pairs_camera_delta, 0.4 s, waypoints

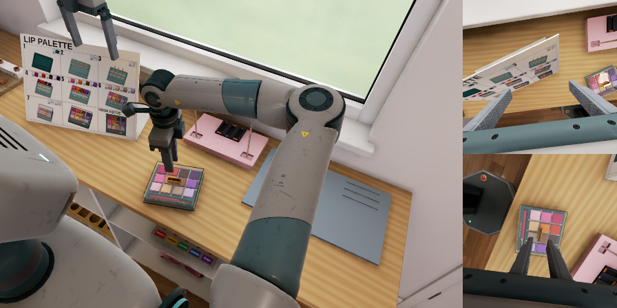R -172 25 873, -6 65 76, 16 -74 65, 30. L -398 -311 894, -6 65 75, 89 38 -26, 128. Base. Camera 813, 6 -65 -76

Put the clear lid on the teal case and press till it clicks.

R: position x=+2 y=-16 z=-19 rotation rx=-0.1 ry=+0.0 rz=+0.0 | L: position x=+0 y=+0 z=+0 rotation rx=+0.0 ry=-0.1 rz=+0.1 | base forward=+0 left=+0 turn_left=+0.0
